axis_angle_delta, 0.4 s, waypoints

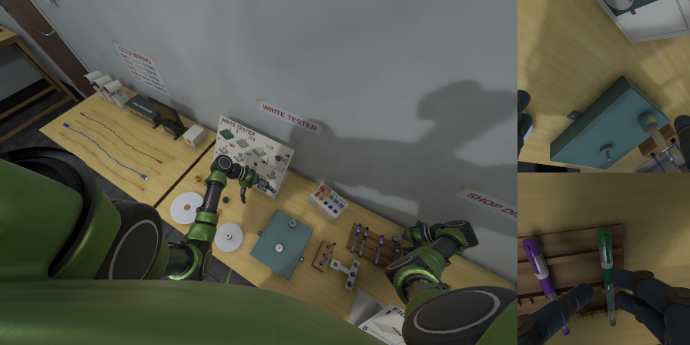R 390 -554 67, -23 -5 -97, -26 -96 11, 16, tips 0 -18 145, 12 15 146, -12 16 146. L 441 112 145, -15 -40 -91, 40 -86 31, 126, tips 0 75 145, 12 -74 147, -12 -74 147. Base. Camera 98 15 977, 48 13 -87, 26 -97 0

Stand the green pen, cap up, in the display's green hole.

right position: -0.5 -0.4 -0.8; rotation: 0.07 0.95 -0.30 3.4; gripper: 1.7; thumb: 0.0 0.0 0.1; index: 0.0 0.2 0.0; middle: 0.0 0.0 0.1
left position: 0.0 0.0 0.0; thumb: 0.0 0.0 0.0; middle: 0.0 0.0 0.0
base: 0.0 0.0 0.0
